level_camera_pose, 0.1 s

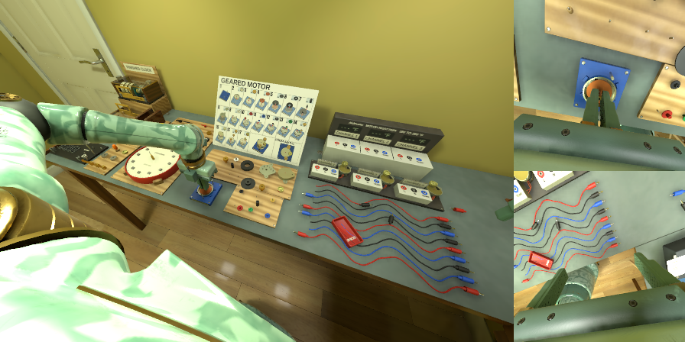R 526 297 128, 0 100 0, 87 0 -49, 110. L -189 493 371, 0 100 0, 94 1 -34, 5. Base. Camera 529, 0 74 67, 100 0 0
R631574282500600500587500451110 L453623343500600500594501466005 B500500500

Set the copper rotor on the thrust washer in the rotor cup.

L453623343500600500594501466020
